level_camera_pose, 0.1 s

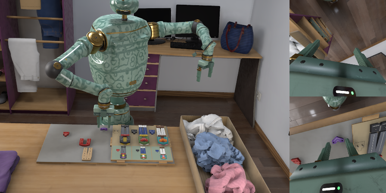R -176 1000 1666, 0 100 0, 100 0 5, 47. L 422 803 1984, 0 100 0, 71 0 71, 110. Base. Camera 1042, 2 43 90, 100 -6 0
R456750666500600500600500505047 L605701746500600500571500571110 B500500500

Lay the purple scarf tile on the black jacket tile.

R456751667499600500600501505047
